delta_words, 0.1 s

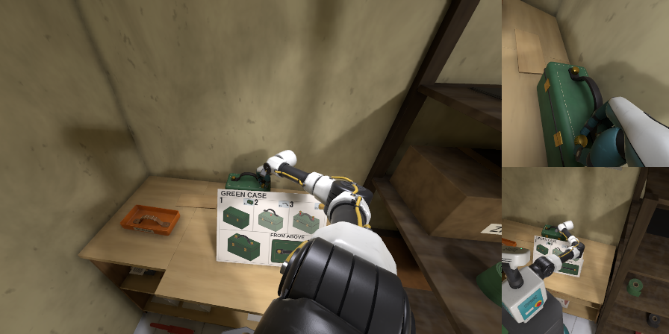R 59 627 688, 0 100 -1, -64 0 77, 5, tips 15 32 124, 16 61 125, 7 43 66, -10 41 58, -21 40 53. Base. Head -54 37. Camera 1568, 0 60 80, 100 0 0

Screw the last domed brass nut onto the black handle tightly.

R up 8 close 5t500506498i501494498m500501499r500500500l500501499 B500500500
